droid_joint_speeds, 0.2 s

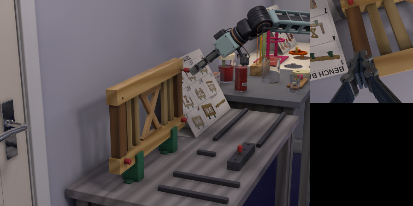R joints 83 89 101 136 58 -65 -124, 552 -77 1039, 77 7 -64, -8 100 1, 0. Torso joints 384. Base. Camera -191 1494 1419, 48 -83 -28, -87 -50 -2

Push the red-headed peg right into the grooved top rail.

[-0.13, -0.01, -0.05, -0.15, -0.05, 0.03, -0.02, 1.00, 0.001, -0.002, 0.000, 0.00]
